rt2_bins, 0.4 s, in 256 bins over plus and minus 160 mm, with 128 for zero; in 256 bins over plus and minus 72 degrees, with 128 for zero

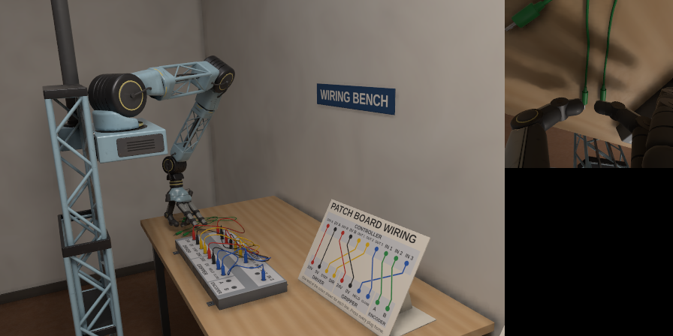R 318 404 37, -6 -20 -98, 52 -84 14, 16, tips 0 -21 158, 30 122 159, 0 19 160, -30 124 157. Base. Camera -149 -1488 765, 39 89 -24, 91 -41 -5

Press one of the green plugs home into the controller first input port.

0 128 128 126 128 128 128 229 128 128 128 128 128 128 128 128 128 128 128 128 128 128 128
